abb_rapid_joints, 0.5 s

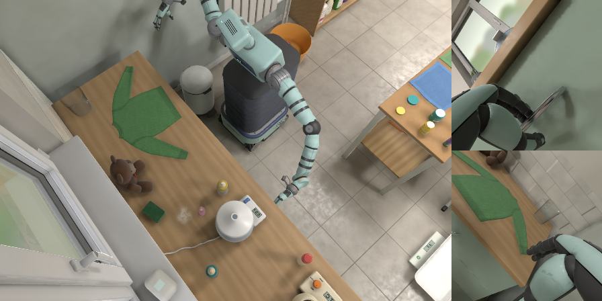R joints 92 139 -34 119 153 -96 52, 369 -382 475, 0 0 -100, 100 0 0, 81, tips 13 -10 103, 18 89 104, 3 90 105. L joints 24 85 -46 58 59 55 13, 566 669 118, 82 5 -57, -57 -3 -82, 23, tips 13 -23 105, 18 -57 106, 4 -61 105. Torso joints 96. Base. Camera 1003 805 1883, -25 -28 -93, -73 68 -1
T_ROB_R: MoveAbsJ [92.2,138.6,-33.7,119.1,153.2,-96.2,51.7], vmax, fine, tool0;
T_ROB_R: g_MoveTo 80.6;
T_ROB_R: Set_thumb [12.6,-10.3,103.3];
T_ROB_R: Set_index [17.8,89.0,104.3];
T_ROB_R: Set_middle [3.4,89.6,105.3];
T_ROB_L: MoveAbsJ [24.4,85.2,-46.2,58.0,58.9,55.3,13.1], vmax, fine, tool0;
T_ROB_L: g_MoveTo 23.2;
T_ROB_L: Set_thumb [13.0,-23.4,104.7];
T_ROB_L: Set_index [17.7,-56.8,105.7];
T_ROB_L: Set_middle [3.6,-61.5,105.5];
Set_torso [96.4];
Set_base [0.0,0.0,0.0];

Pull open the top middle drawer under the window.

T_ROB_L: g_MoveTo 14.8;
T_ROB_L: Set_thumb [13.1,-32.8,104.8];
T_ROB_L: Set_index [17.7,-58.2,105.5];
T_ROB_L: Set_middle [3.6,-62.0,105.4];
Set_base [0.0,-0.2,0.0];
